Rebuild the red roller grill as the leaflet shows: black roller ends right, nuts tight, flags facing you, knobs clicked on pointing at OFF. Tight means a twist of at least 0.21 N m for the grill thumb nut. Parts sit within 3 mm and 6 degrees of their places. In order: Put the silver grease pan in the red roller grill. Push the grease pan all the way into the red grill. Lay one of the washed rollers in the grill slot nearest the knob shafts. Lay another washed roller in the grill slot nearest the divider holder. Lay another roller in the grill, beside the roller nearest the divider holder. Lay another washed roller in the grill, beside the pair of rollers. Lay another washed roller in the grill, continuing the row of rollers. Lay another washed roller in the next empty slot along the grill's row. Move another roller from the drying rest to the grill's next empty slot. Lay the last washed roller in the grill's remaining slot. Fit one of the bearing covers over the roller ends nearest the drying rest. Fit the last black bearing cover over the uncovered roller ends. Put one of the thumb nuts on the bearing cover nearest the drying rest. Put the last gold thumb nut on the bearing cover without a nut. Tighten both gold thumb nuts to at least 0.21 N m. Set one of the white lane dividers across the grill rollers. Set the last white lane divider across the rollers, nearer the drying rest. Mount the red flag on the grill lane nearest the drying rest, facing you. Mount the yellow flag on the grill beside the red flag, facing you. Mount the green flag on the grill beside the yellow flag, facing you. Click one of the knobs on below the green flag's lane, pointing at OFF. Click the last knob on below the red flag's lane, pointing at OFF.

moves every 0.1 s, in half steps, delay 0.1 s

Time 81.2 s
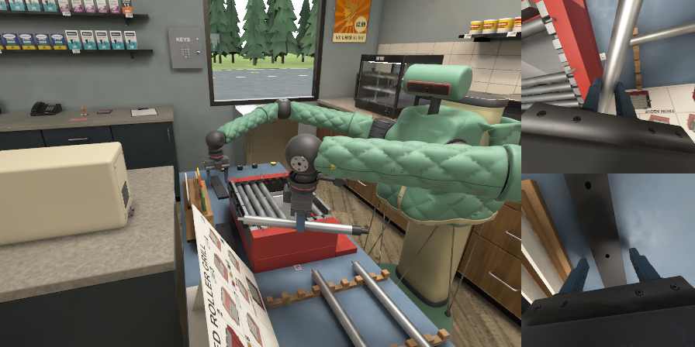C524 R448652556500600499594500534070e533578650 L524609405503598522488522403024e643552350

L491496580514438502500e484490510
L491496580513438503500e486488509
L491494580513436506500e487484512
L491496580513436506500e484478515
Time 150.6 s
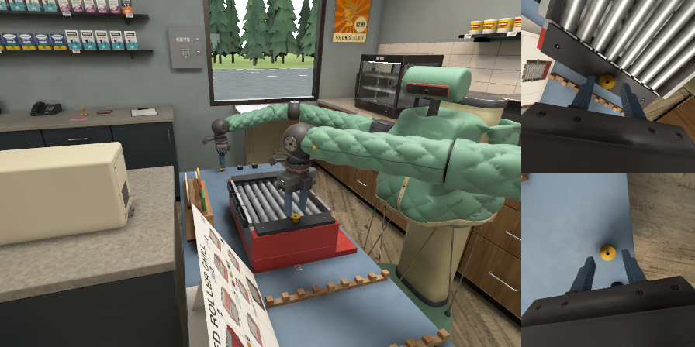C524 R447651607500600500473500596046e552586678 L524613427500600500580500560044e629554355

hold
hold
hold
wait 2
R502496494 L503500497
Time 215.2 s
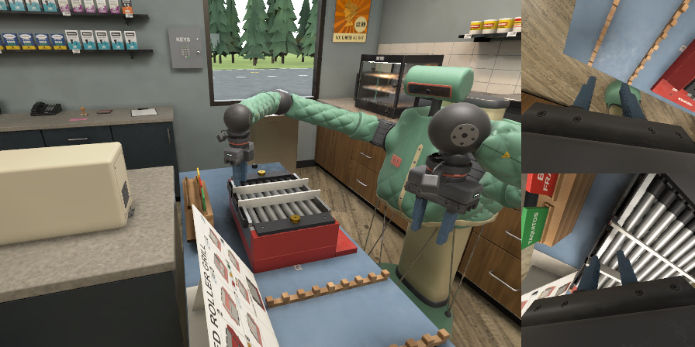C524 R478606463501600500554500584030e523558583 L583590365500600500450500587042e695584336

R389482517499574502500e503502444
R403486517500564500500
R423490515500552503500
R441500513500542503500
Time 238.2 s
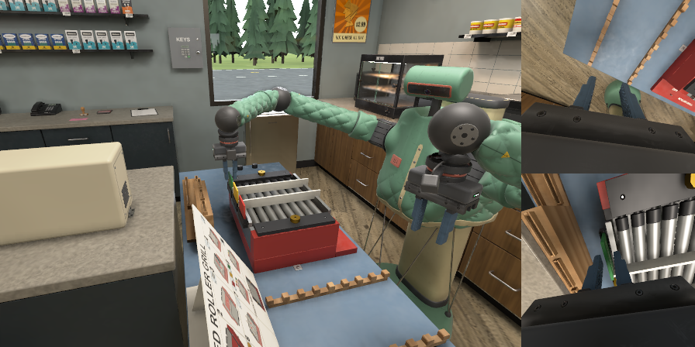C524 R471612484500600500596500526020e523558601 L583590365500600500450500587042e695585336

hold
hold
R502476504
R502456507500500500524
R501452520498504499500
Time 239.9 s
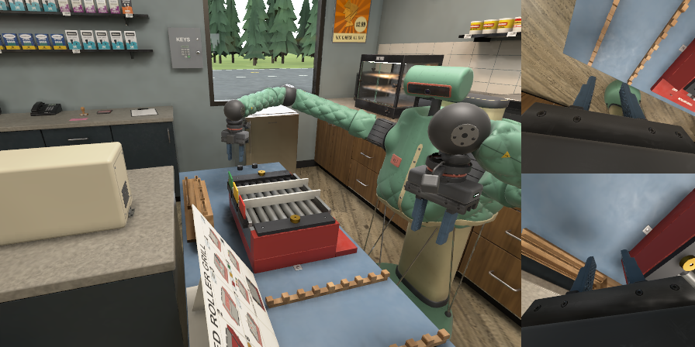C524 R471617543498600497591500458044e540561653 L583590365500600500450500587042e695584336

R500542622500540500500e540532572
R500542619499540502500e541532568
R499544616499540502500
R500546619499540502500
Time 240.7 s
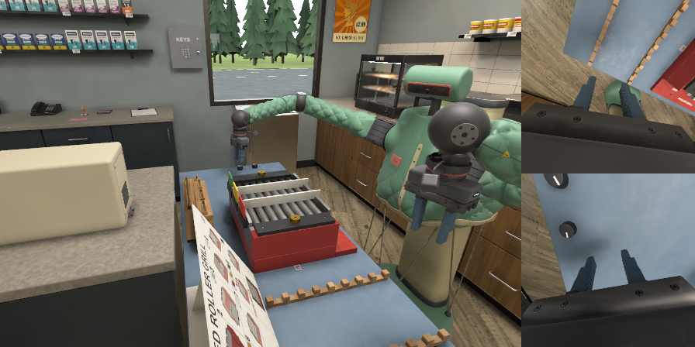C524 R471638594495600497550500414044e563576687 L583590365500600500450500587042e695585336

R501540578500526503500e527526526
R501536557500520503500
R502528531500510500500
R501514514
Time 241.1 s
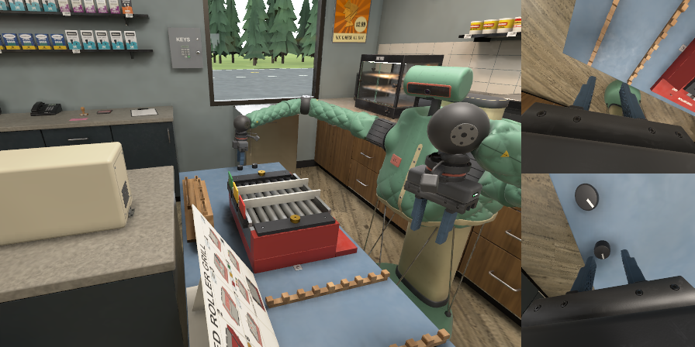C524 R471647611493600497533500406044e572582695 L583590365500600500450500587042e695585336

R500502503500502500500
hold
hold
hold
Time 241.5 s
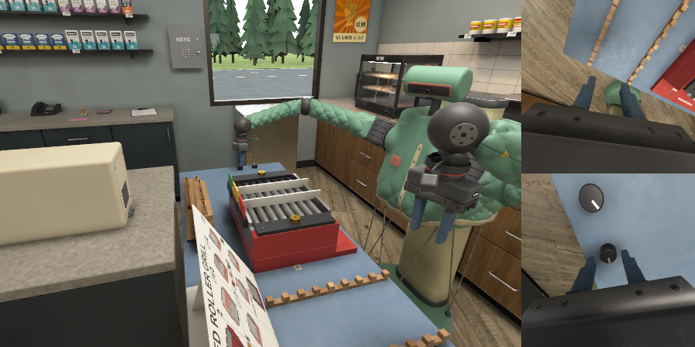C524 R471650614493600498529500404044e572583695 L583590365500600500450500587042e695585336

hold
hold
R501496498
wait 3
R502500501
R497502503502502501500
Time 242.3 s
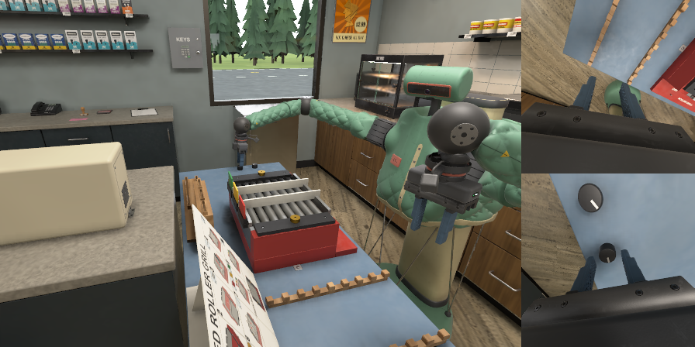C524 R471650614493600498529500404044e572583695 L583590365500600500450500587042e695585336

R496504505
R497506503500502500500
R502508501
R502508501
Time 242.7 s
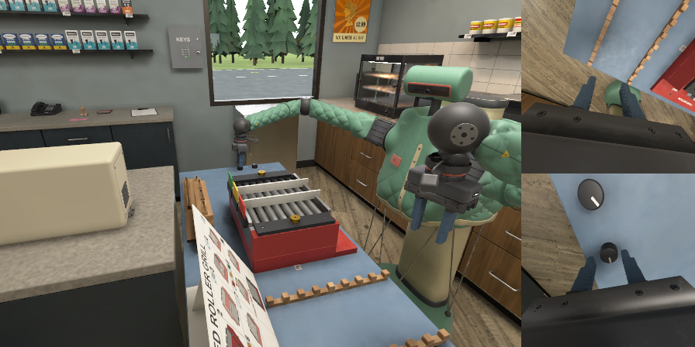C524 R470651614493600498528500404044e572583695 L583590365500600500450500587042e695585336

R502508501
R501508498
R501508498
R502508501
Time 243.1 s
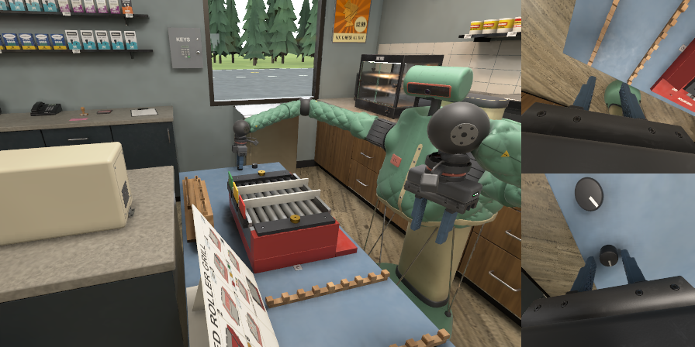C524 R470654614493600498528500404044e571583695 L583590365500600500450500587042e695585336

R502506501
hold
hold
R502498501500500500460
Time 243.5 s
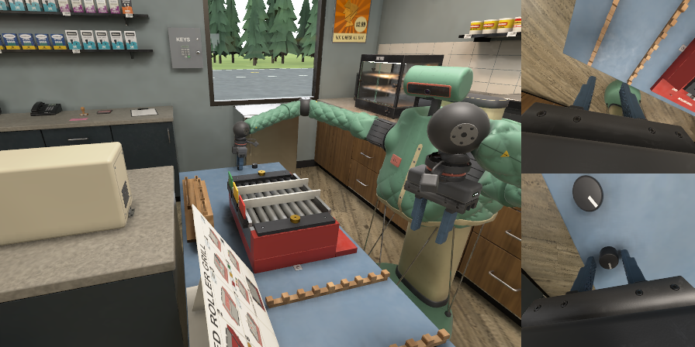C524 R470655614493600498528500404044e571584695 L583590365500600500450500587042e695585336

R502498501500500500460
R503496500500500500460
R503496500500500500490
R502496501500500500490
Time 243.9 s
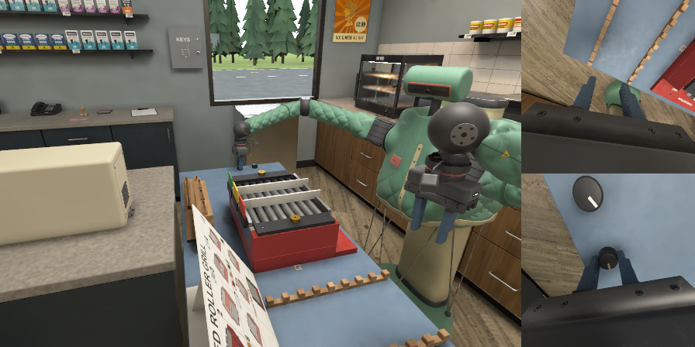C524 R470655614493600498528500404031e571584695 L583590365500600500450500587042e695585336

R502498501500500500490
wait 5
R504482498
R511468494
R528470477
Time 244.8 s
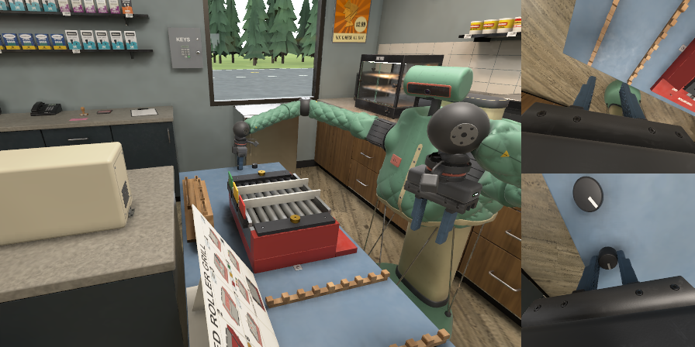C524 R470654614493600498528500404031e571584695 L583590365500600500450500587042e695585336

R548482460e498492499
R570484439e498490499
R584482425e495490496
R589482419e489490491
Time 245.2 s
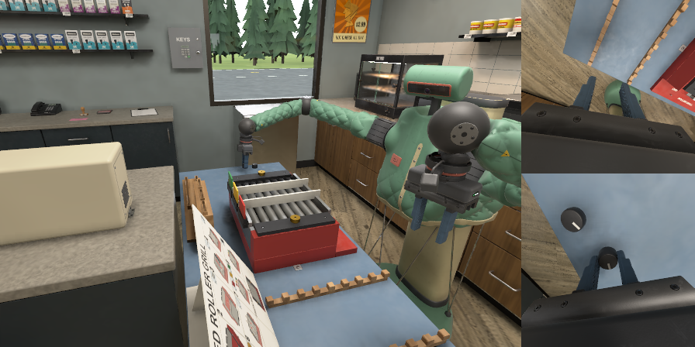C524 R480649605493600498528500404031e573582696 L583589365500600500450500587042e695584336

R593480414e483486486
R592482413498502499500e477482480
R590482412e470480474
R588482412e462476464
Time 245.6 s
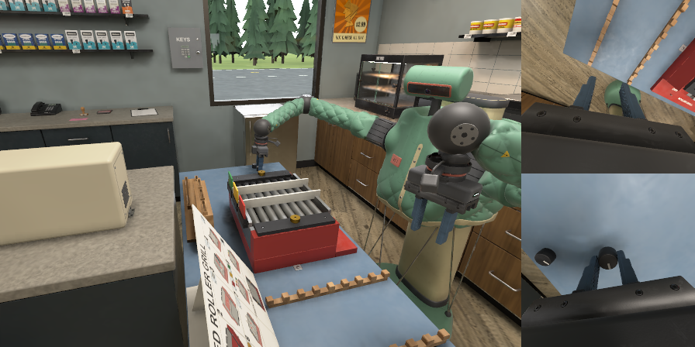C524 R500646586493600498527501404031e571580694 L583590365500600500450500587042e695585336

R586484408e453472454
R586486405e447470446
R584486404e442468436
R580488405e440466429
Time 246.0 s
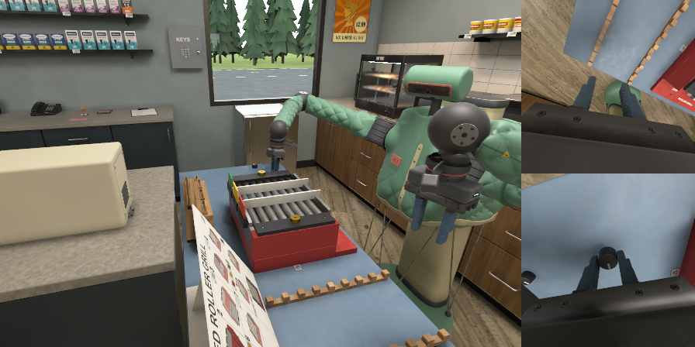C524 R518643566493600499527501404031e562574686 L583590365500600500450500587042e695584336

R578488401e433464415
R573490401e433464407
R572492396498502499500e429464393
R568494395e431468384
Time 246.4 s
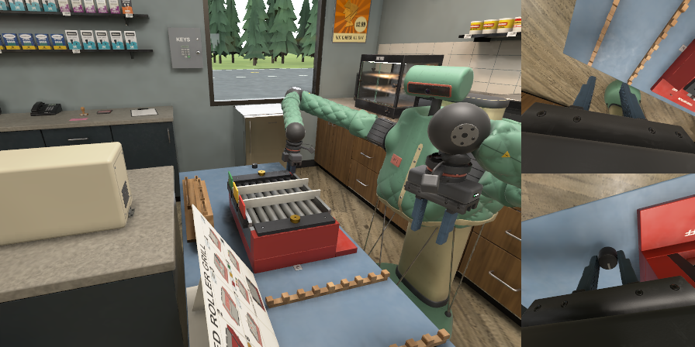C524 R535641544493600499527501404031e549565669 L583590365500600500450500587042e695585336

R561494394e436468375
R553498397e442474375
R543498408e452482384
R531498428
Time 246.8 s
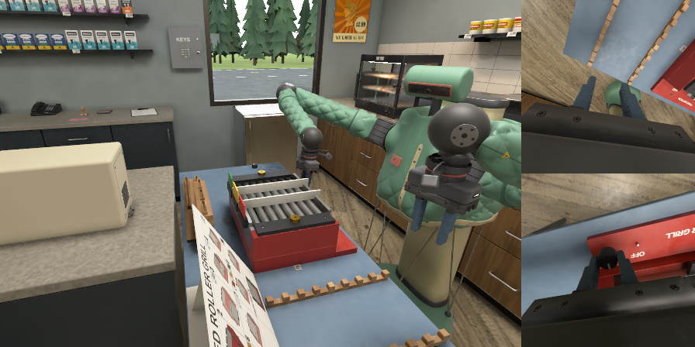C524 R547640523493600499526501403031e536557643 L583590365500600500450500587042e695584336

R518500455
R508500478
hold
hold
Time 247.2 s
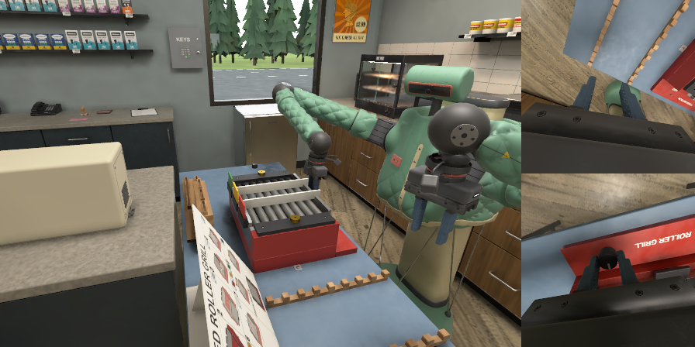C524 R552641509493600498526500403031e531556630 L583590365500600500450500587042e695584336

hold
hold
hold
hold
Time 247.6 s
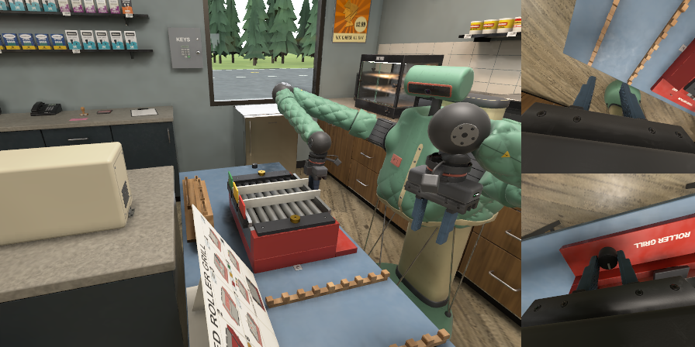C524 R552641509493600498526500403031e530556630 L583590365500600500450500587042e695584336

R500498506
hold
hold
hold
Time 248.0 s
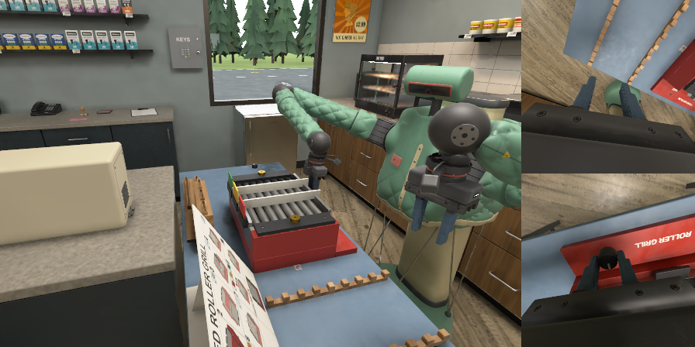C524 R552641509493600498526500403031e531556630 L583590365500600500450500587042e695584336

R490512499
R479528497
R484530500
R495524503
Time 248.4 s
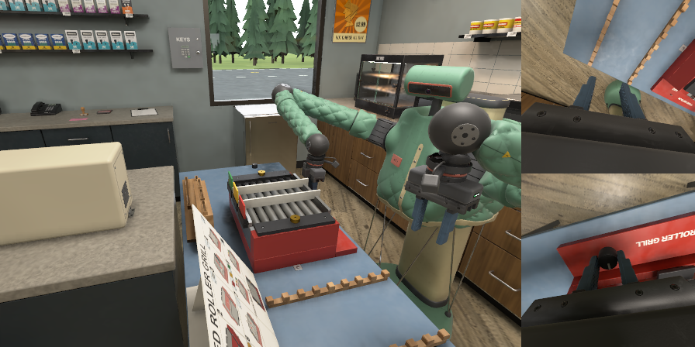C524 R551643509494600498526500403031e530558630 L583590365500600500450500587042e695584336

R500512503
hold
hold
hold
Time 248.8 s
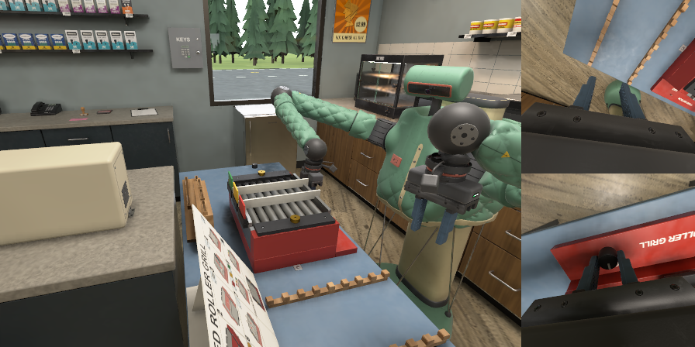C524 R549648509493600498526500403031e529560629 L583590365500600500450500587042e695584336

hold
R502502501
R502508501e496502489
R503510503
R503508503
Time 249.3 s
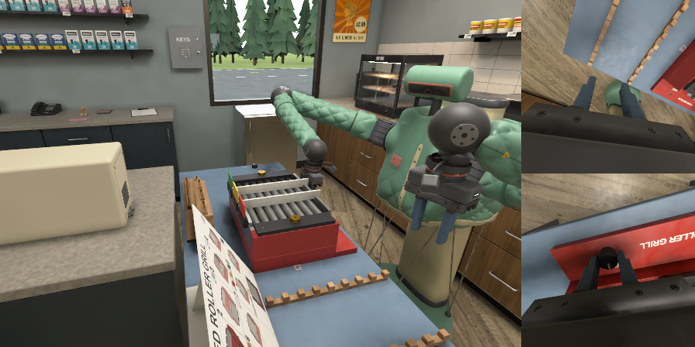C524 R549649509493600498526500403031e529560629 L583590365500600500450500587042e695584336

R502508501
R502512501
R502516501
R500520503
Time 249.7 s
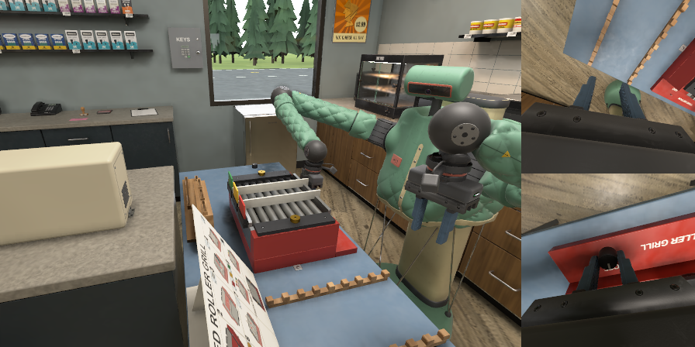C524 R549649509493600498526500403031e529560629 L583590365500600500450500587042e695584336

R503520503
hold
hold
hold
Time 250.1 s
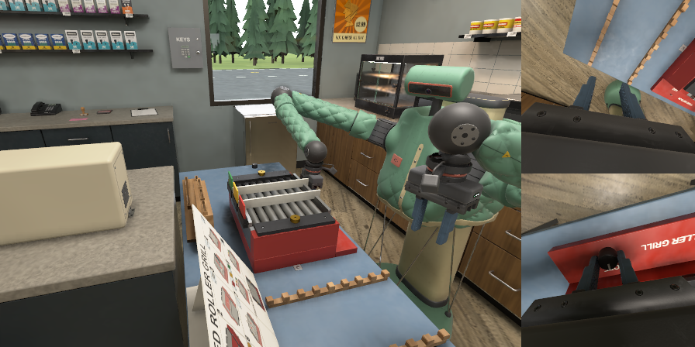C524 R549650509493600498526500403031e529561629 L583590365500600500450500587042e694584336

R502510501
R503502503500500500513
R503500503
hold
hold
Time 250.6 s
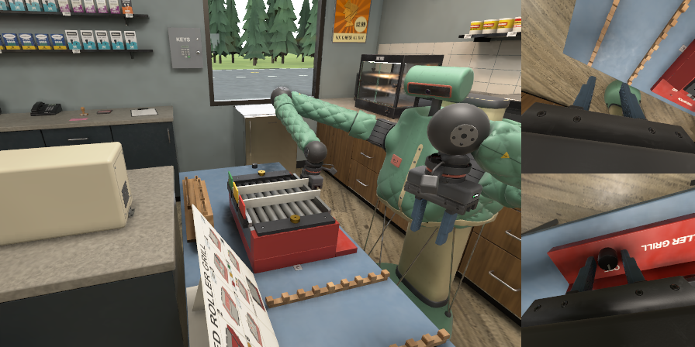C524 R549650509493600498526500403044e529561629 L583590365500600500450500587042e694585336

hold
R500498503
hold
hold
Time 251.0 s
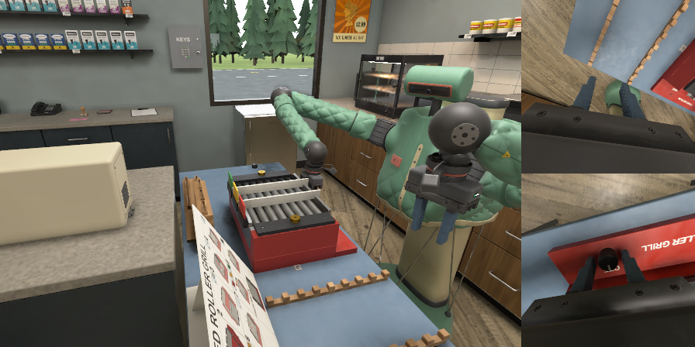C524 R549650509493600498526500403044e529561629 L583590365500600500450500587042e695584336

hold
R502476501
R502456504
R499458513
R495474524
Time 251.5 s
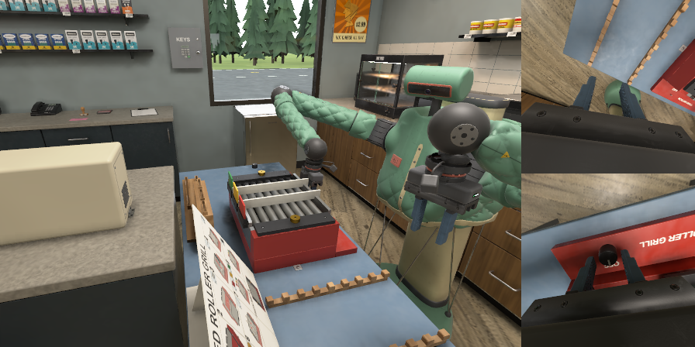C524 R549646509493600498526500403044e530559630 L583590365500600500450500587042e695584336

R486486549501498498500e517502547
R477492575e528510577
R466496600500496500500e541524608
R458496615499492502500e555532620
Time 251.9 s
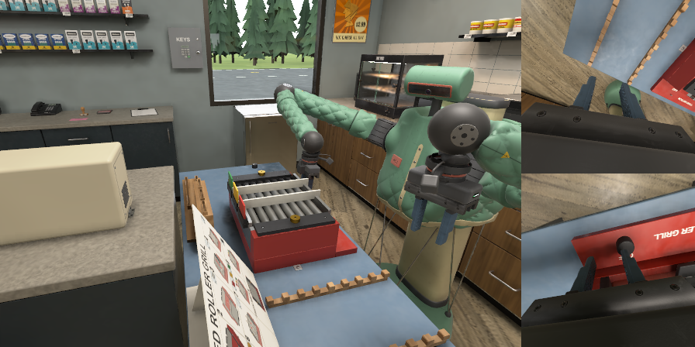C524 R546642519493600499527500404044e535559642 L583590365500600500450500587042e694584336

R453498621500490500500e564538622
R449500620500490500500e569540613
R443502617500488500500e571542601
R443504617502486501500e572544594
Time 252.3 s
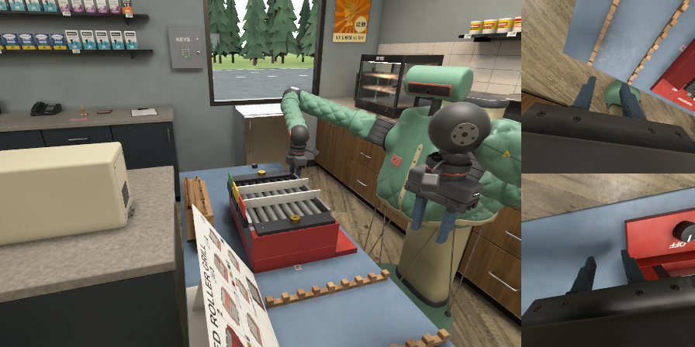C524 R535642544494600497534499406044e549567670 L583590365500600500450500587042e695585336

R441506619502484501500e572546584
R440506615500482500500e570542575
R438508613500482500500e565540562
R438508611502482501500e557536550
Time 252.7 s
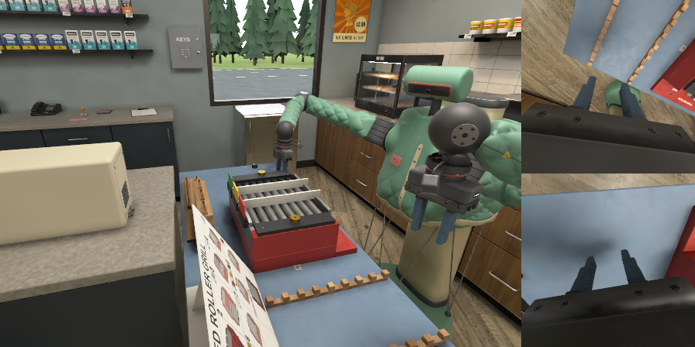C524 R522644570494600496545499411044e567576691 L583590365500600500450500587042e695585336

R434508612502480501500e554534545
R434510612502480501500e549530538
R432510611502478501500e540528530
R434510607502478501500e533524523
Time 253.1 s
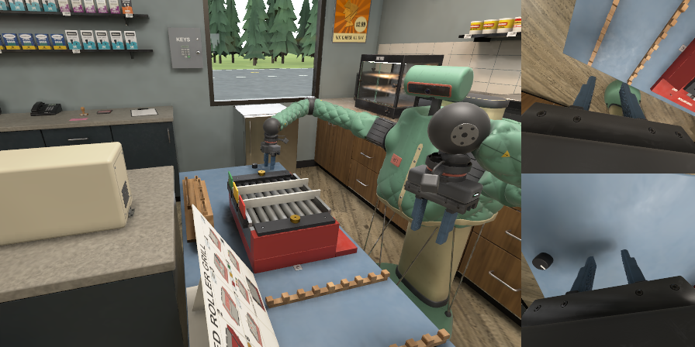C524 R508646594494600496558500418044e581584702 L583590365500600500450500587042e695585336

R439510598500480500500e522514514
R447510582500482500500e512512508
R462504559502488501500e502506501
R477502538502492501500e498498499
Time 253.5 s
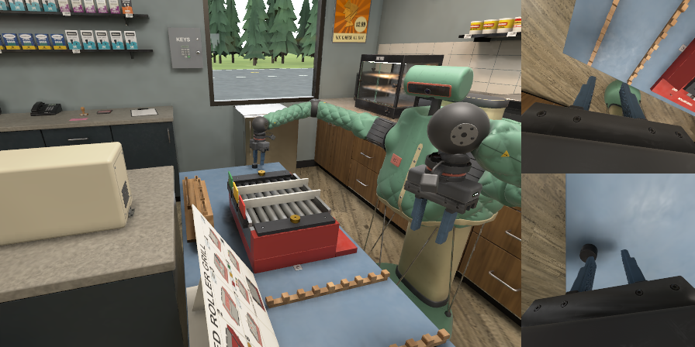C524 R495649615496600494570499428044e588589706 L583590365500600500450500587042e695584336

R490500518
hold
hold
hold
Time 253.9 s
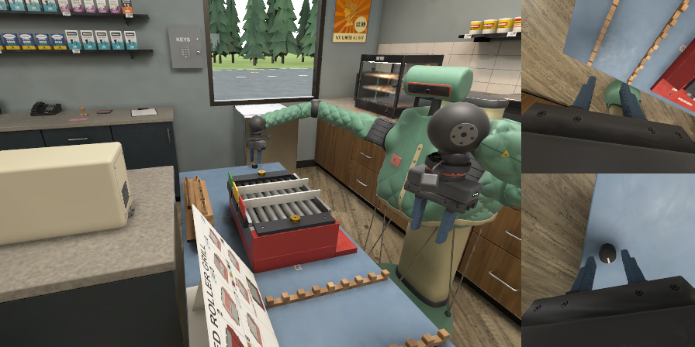C524 R491650621496600495572499431044e589589707 L583590365500600500450500587042e695585336

hold
hold
R501496498
R503496497
hold
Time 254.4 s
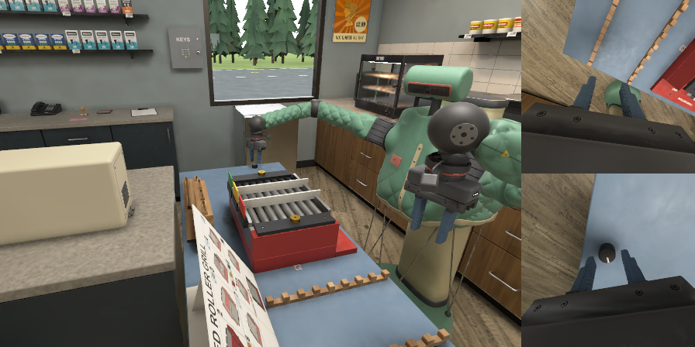C524 R491649620495600495572500431044e589589707 L583590365500600500450500587042e695585336

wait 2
R500500503
R497502503500502500500
R495504503500504500500
R496506502
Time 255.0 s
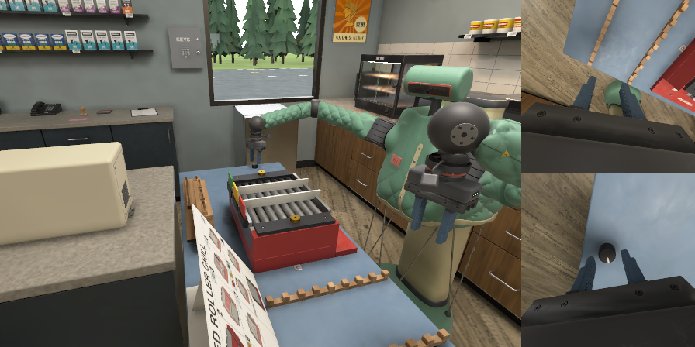C524 R491650620495600495572500430044e589589707 L583590365500600500450500587042e695585336

R499508502
R502508501
R502508501
R502508501
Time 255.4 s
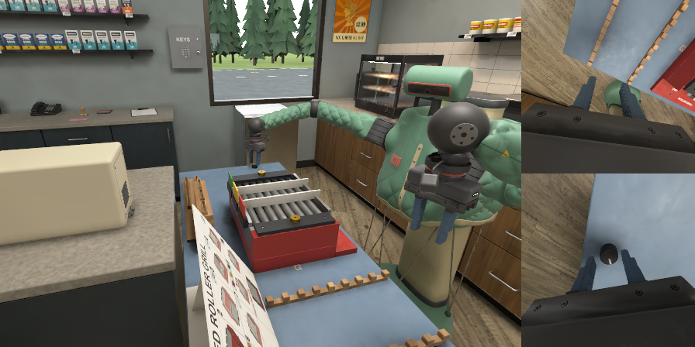C524 R490652621496600495571500429044e588589706 L583590365500600500450500587042e695585336

R503508500
R503508500
R502506501
hold
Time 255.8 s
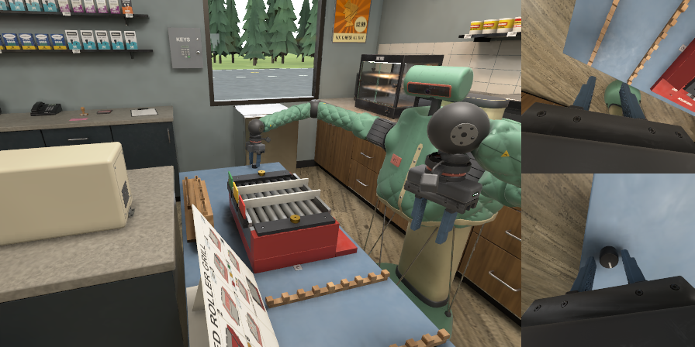C524 R490655621495600495571500429044e588590706 L583590365500600500450500587042e695585336

hold
R501498498500502500460
R501498498500502500460
R503496500502500501460
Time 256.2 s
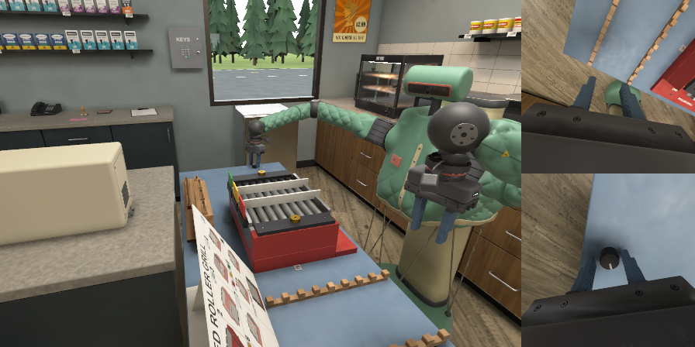C524 R490655621495600495570500429044e588590706 L583590365500600500450500587042e695585336

R502496501502500501462
R502498501499500502500
hold
hold
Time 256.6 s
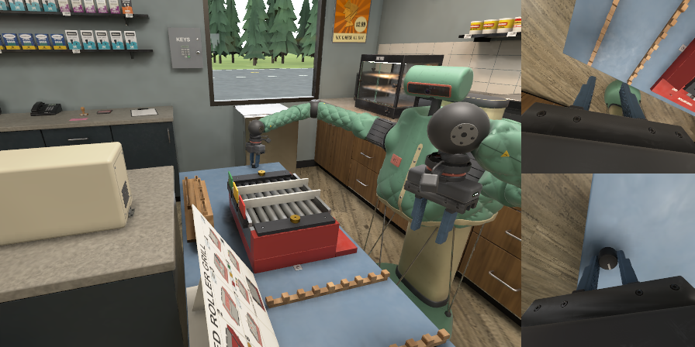C524 R490655621495600495570500429031e588590706 L583590365500600500450500587042e695585336

hold
R503474500
R504446498
R511420488500502500500
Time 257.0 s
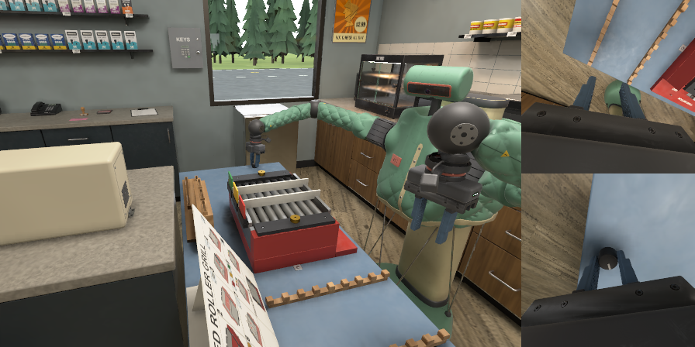C524 R490655621495600495570500429031e589590707 L583590365500600500450500587042e695585336

R521406473501506498500
R540408448501512498500e481468486
R557428425500516500500
R568454410500518500500
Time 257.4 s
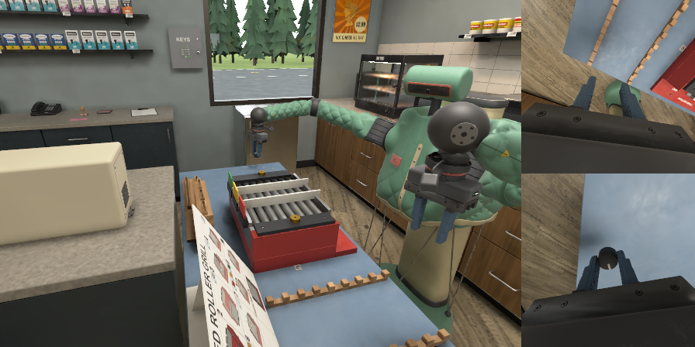C524 R495636614495600496567500425031e588586706 L583589365500600500450500587042e695585336

R573478401498520499500
R574498400498522499500
R575508401498522499500e452472466
R574514397498520499500e443464456
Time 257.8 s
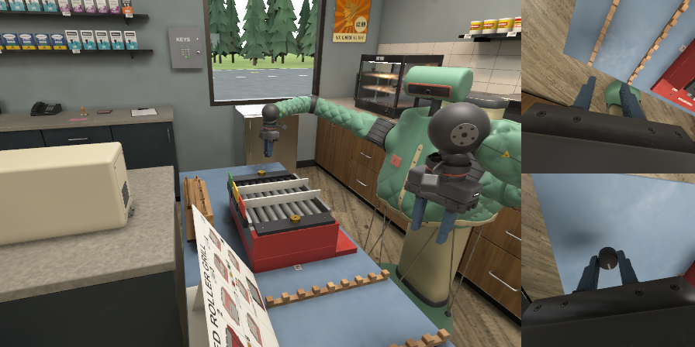C524 R510630594494600497555501416031e582581702 L583590365500600500450500587042e694585336

R571516395498518499500e435458446
R568516392498516499500
R562512392500514500500
R556512390500512500500e415460412
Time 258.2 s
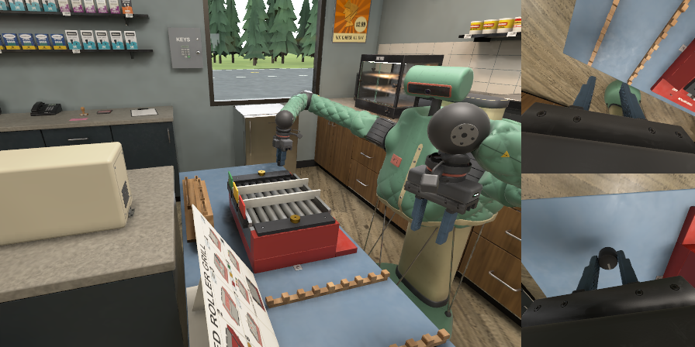C524 R525633570493600498542501409031e569573691 L583590365500600500450500587042e695585336

R556510387498510499500e414456401
R553508387497510500500e418458394
R550508387497508500500e421462386
R547508385498506499500e422466373
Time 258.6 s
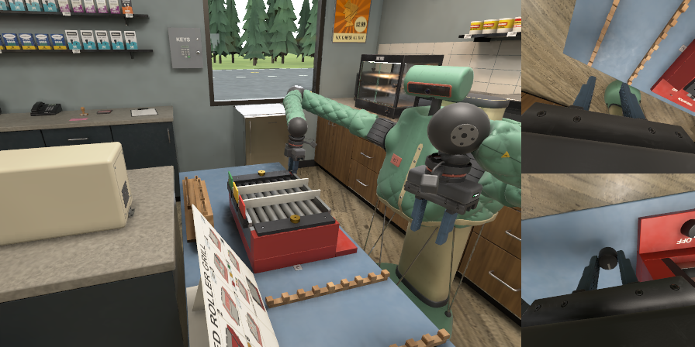C524 R536635549493600499535501406031e551563671 L583590365500600500450500587042e695584336

R545506385498506499500e429470369
R544504382e434472360
R545504385499504502500e444478358
R543504384499504502500e450484356
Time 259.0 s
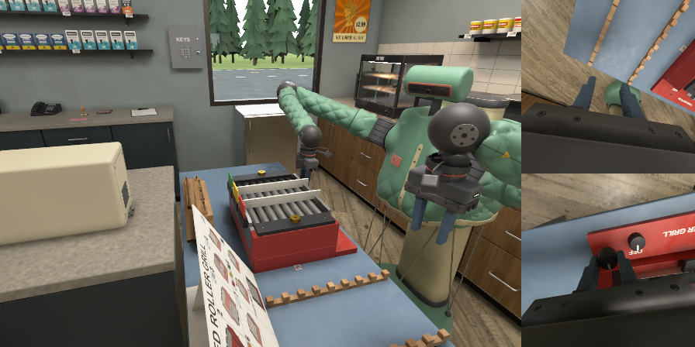C524 R546638523494600499530501405031e536555643 L583590365500600500450500587042e695584336

R540504384497504500500e460490357
R540502384e468492358
R540502381e474496353
R539502383498502499500e483500358
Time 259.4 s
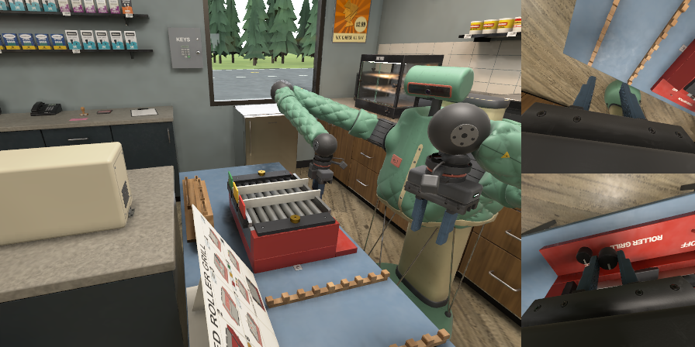C524 R556639493493600499527501404031e527551612 L583590365500600500450500587042e695584336

R537502384e492504363
R532500393
R530500404499500502500
R522500432
